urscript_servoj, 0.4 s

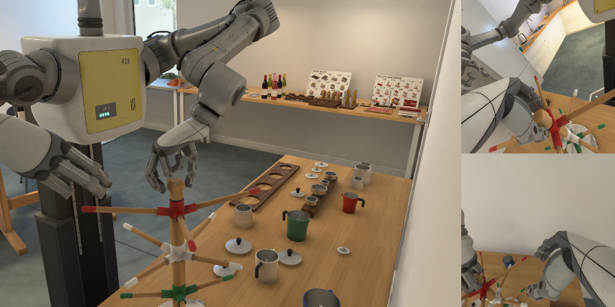R joints -20 80 30 111 -70 56 -155, 464 -401 492, 5 64 -77, 100 -9 -1, 58, tips 13 14 134, 26 88 136, 7 88 135, -11 43 71. L joints 109 24 -93 100 139 -43 -53, 457 -171 396, 0 1 -100, 61 79 1, 41, tips 14 -20 134, 26 -77 135, 7 -78 135, -11 -46 60. Torso joints 902. Base. Camera 905 -744 727, -45 83 -34, 87 49 2
servoj([-0.3460, 1.4015, 0.5269, 1.9361, -1.2304, 0.9821, -2.7069]) # right
rq_move(113) # right
set_thumb([0.013, 0.014, 0.134]) # right
set_index([0.026, 0.088, 0.136]) # right
set_middle([0.007, 0.088, 0.135]) # right
set_ring([-0.011, 0.043, 0.071]) # right
servoj([1.9032, 0.4229, -1.6171, 1.7429, 2.4196, -0.7462, -0.9295]) # left
rq_move(154) # left
set_thumb([0.014, -0.020, 0.134]) # left
set_index([0.026, -0.077, 0.135]) # left
set_middle([0.007, -0.078, 0.135]) # left
set_ring([-0.011, -0.046, 0.060]) # left
set_torso([0.902])
set_base([0.000, 0.000, 0.0000])

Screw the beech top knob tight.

servoj([-0.3428, 1.4043, 0.5229, 1.9330, -1.2296, 0.9816, -2.7074]) # right
rq_move(111) # right
set_thumb([0.012, 0.014, 0.134]) # right
servoj([2.3600, 0.3154, -2.0850, 2.0066, 2.5354, 0.0250, -0.2533]) # left
rq_move(158) # left
set_thumb([0.014, -0.022, 0.134]) # left
set_ring([-0.011, -0.046, 0.061]) # left
set_base([0.000, 0.000, 0.0002])
